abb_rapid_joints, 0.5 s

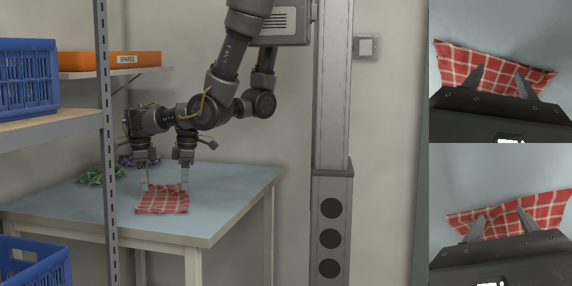R joints 6 -2 -46 86 -26 -87 58, 334 19 826, 8 2 -100, -25 97 0, 69. L joints 17 -8 -16 68 -40 -90 -106, 451 55 828, -8 -2 -100, 28 -96 0, 69. Torso joints 945. Base. Camera -79 1489 1236, 21 -96 -18, -98 -21 -1
T_ROB_R: MoveAbsJ [6.2,-1.5,-46.4,86.4,-26.4,-87.4,58.2], vmax, fine, tool0;
T_ROB_R: g_MoveTo 69.1;
T_ROB_L: MoveAbsJ [17.1,-8.1,-16.1,67.7,-40.2,-90.2,-105.6], vmax, fine, tool0;
T_ROB_L: g_MoveTo 68.6;
Set_torso [945.2];
Set_base [0.0,0.0,0.0];

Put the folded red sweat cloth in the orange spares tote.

T_ROB_R: MoveAbsJ [6.4,-1.7,-46.5,86.1,-26.8,-87.3,57.7], vmax, fine, tool0;
T_ROB_L: MoveAbsJ [17.4,-8.1,-16.5,67.1,-40.1,-89.9,-105.6], vmax, fine, tool0;
